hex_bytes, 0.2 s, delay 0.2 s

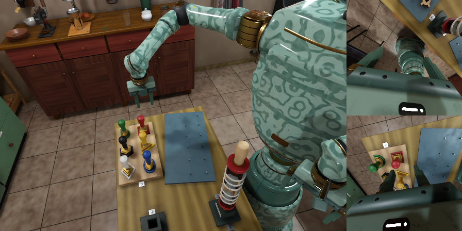R -163 620 709, 0 100 1, 96 -1 27, 50. L 325 590 242, -3 100 -2, -63 0 78, 110. Base. Camera 810, -4 70 71, 100 6 0

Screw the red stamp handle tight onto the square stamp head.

done
